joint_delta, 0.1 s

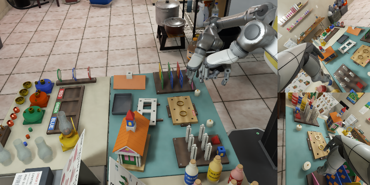R joints 34 56 -53 139 40 -70 37, 488 -130 128, 0 0 -100, 71 71 0, 42, tips 12 11 134, 16 91 136, 7 47 80, -11 43 71. L joints 61 82 -28 133 84 -85 51, 545 284 432, 0 0 -100, -96 26 0, 42, tips 12 -11 134, 17 -90 136, 7 -47 80, -11 -43 72. Torso joints 711. Base. Camera 843 1014 1008, -2 -77 -64, -100 6 -5

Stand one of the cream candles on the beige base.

R445488474502430515496486t502510500i500489500m500500500r500500500 L441474484527457558452486t502490500i500510500m500500500r500500500 B500500500
